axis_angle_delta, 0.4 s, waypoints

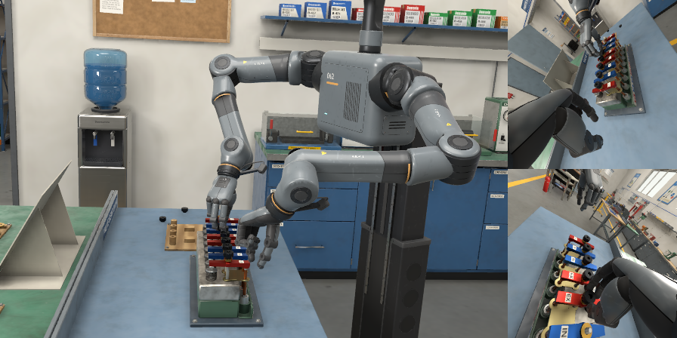R 467 -37 177, 1 -1 -100, 72 69 0, 15, tips 9 31 121, 25 66 124, 6 60 122, -13 42 57. L 539 299 217, 17 4 -98, -25 97 0, 13, tips 16 -26 123, 25 -67 125, 6 -43 74, -13 -40 67. Base. Camera 1129 1417 719, -44 -87 -23, -89 45 5

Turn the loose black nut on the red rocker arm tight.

right position: -0.3 0.2 0.0; rotation: 0.17 0.28 -0.95 0.7; gripper: 0.0; thumb: 1.1 3.5 -1.4; index: -0.2 -2.0 -0.7; middle: 0.0 -1.5 -0.7; ring: 0.0 -0.1 0.4
left position: -0.1 0.0 0.1; gripper: 1.3; thumb: 0.0 0.0 0.0; index: 0.0 0.0 0.0; middle: 0.0 0.0 0.0; ring: 0.0 0.0 0.0
base: 0.0 0.0 0.0
